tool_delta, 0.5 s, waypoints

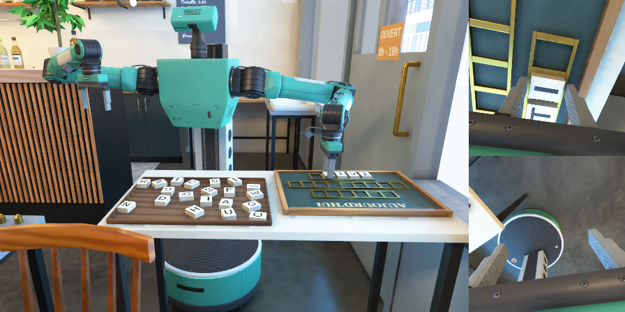R -533 175 1215, 0 100 0, -90 0 43, 110. L 336 395 1067, 0 100 -1, 3 1 100, 51. Base. Camera 429, 0 30 95, 100 1 0

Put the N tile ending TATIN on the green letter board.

R500501500500500500500 L534486472500499499500 B500500500
